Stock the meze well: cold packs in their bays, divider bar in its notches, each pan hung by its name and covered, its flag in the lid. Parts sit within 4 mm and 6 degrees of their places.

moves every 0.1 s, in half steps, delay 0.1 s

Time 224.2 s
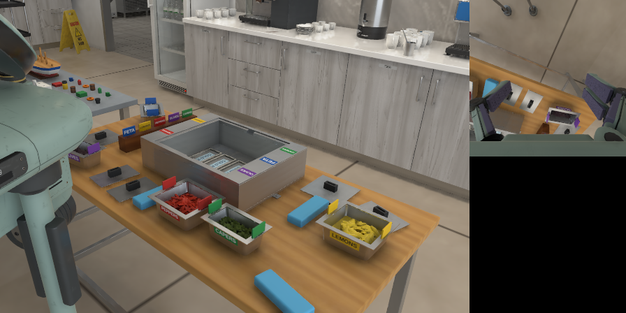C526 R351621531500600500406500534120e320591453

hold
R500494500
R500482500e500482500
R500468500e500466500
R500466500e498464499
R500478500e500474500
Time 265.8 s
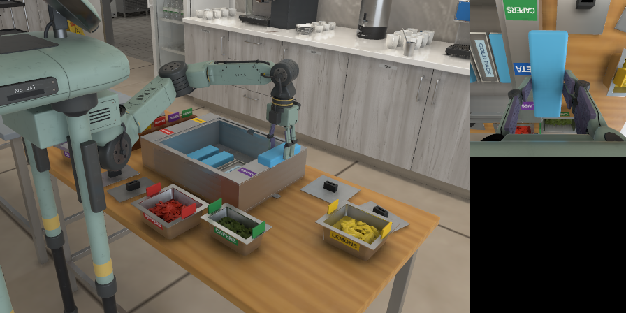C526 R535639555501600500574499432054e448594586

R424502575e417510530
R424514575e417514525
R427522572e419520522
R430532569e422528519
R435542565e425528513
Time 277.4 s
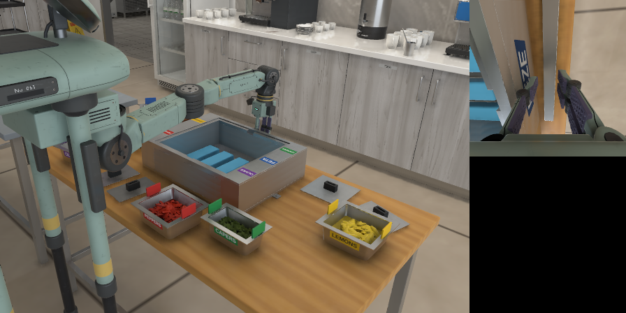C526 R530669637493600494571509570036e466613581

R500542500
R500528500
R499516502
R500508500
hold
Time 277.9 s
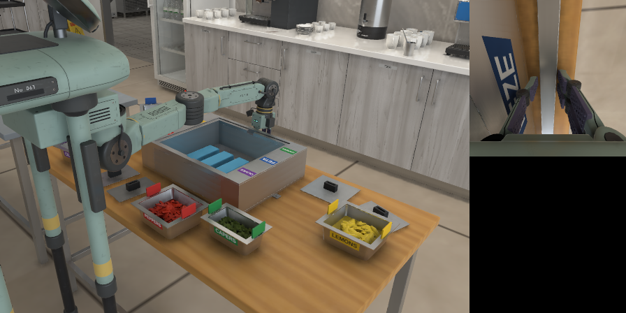C526 R530680637493600494571509570036e466619581

hold
R500498500500500500464
hold
hold
hold
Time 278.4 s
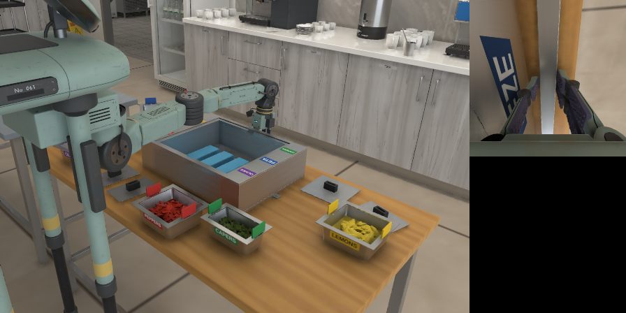C526 R530680637493600494571509570030e465619582

hold
hold
hold
hold
R500500500500500500510
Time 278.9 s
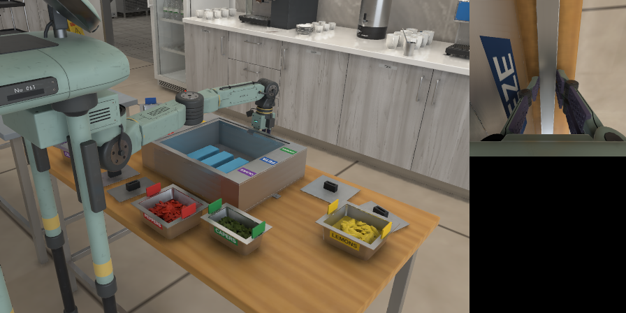C526 R530680637493600494571509570030e466619582

R500500500500500500506
hold
hold
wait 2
R500492500
R500482500
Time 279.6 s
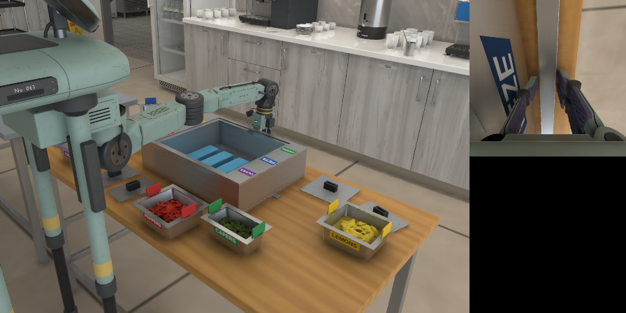C526 R530680637493600494571509570036e466619581

R500464500
R500448500
R502428501501500498500
R500416500
R500414500504500498500
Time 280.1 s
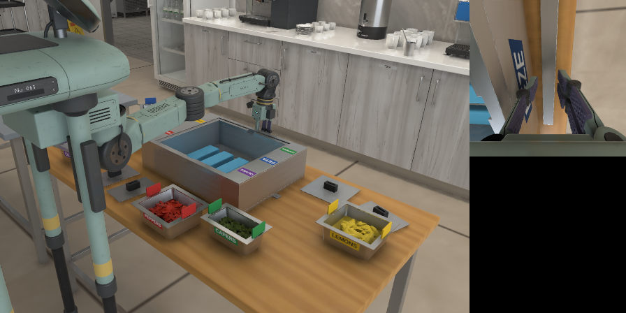C526 R530669637494600494571509570036e466613581

R501420498505500496500
R497430501504500498500
R500444500504500498500
R501470498
hold
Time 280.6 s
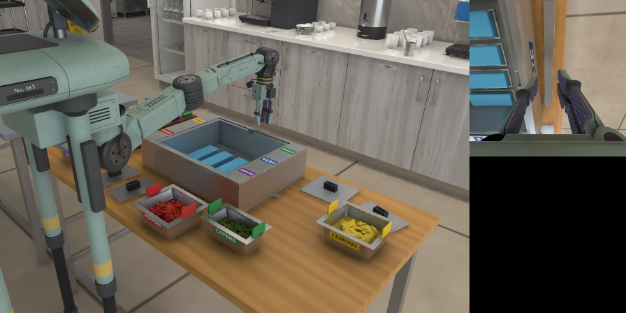C526 R530649637497600498571504570036e465603580

R500508500498500499500
R500512500
R500510500
R500504500499500502500
hold
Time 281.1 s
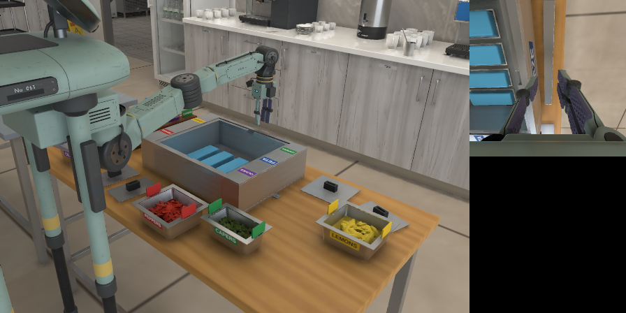C526 R530649637497600498571504570036e464604581

hold
R499504502
R499512502
R497530501497500501500e500508504
R497550501496500502500e505518503
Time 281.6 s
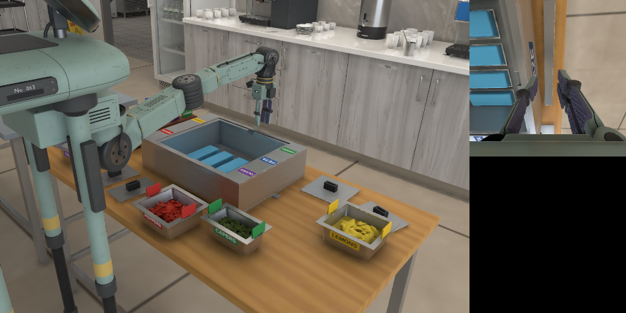C526 R530651637497600497571505570036e465605580

R499568502496500502500e504532505
R500582500496500502500e506540506
R500584500498500503500
R501572498499500502500
R500558500
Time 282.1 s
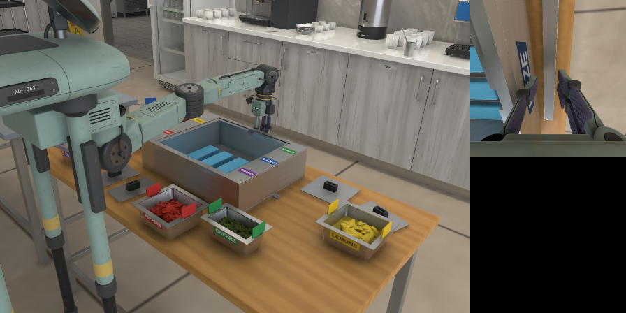C526 R530669637494600494571509570036e466613581

R499546502500500500500
R502530501
R502518501
R500506500
hold
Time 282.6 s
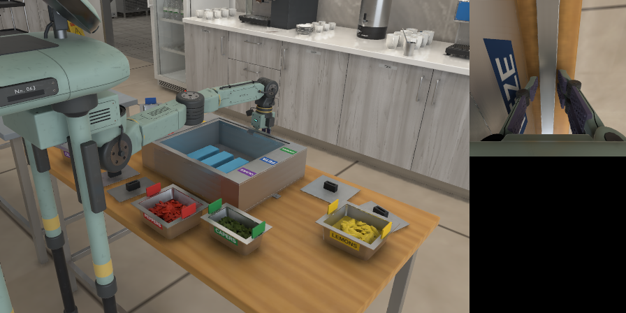C526 R530680637494600493571509570036e466619581

R500500500
R500500500500500500464
hold
hold
hold
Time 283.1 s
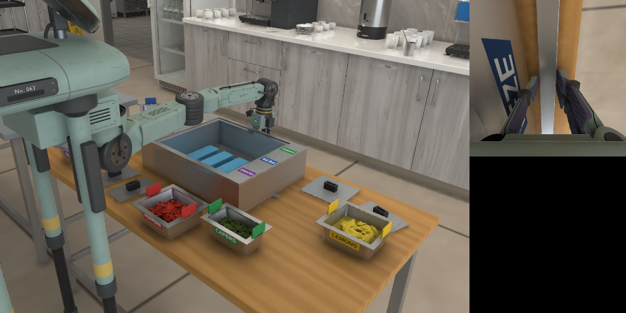C526 R530680637494600493571509570030e466619581

hold
hold
hold
hold
R500492500
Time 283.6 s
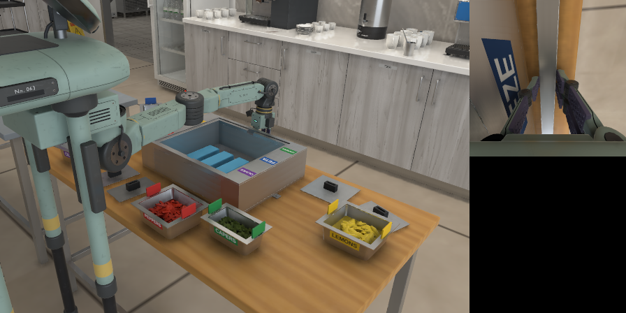C526 R530680637494600493571509570030e466619581

R500480500
R500458500
R500438500
R500418500501500498500
R500408500504500498500
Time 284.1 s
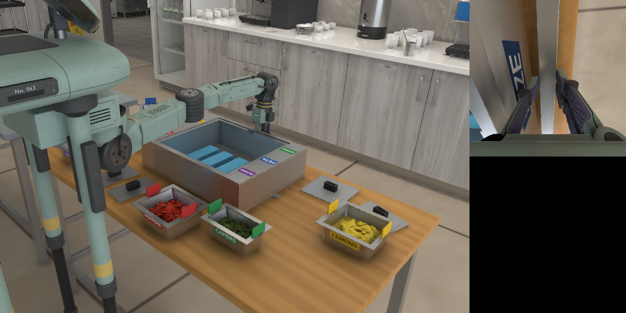C526 R530670637494600493571509570030e466613581

R497410501504500498500
R499418497502500497500
R497434493501496498500
R491448492500490500500e487468501
R481458481496478502500e467470514
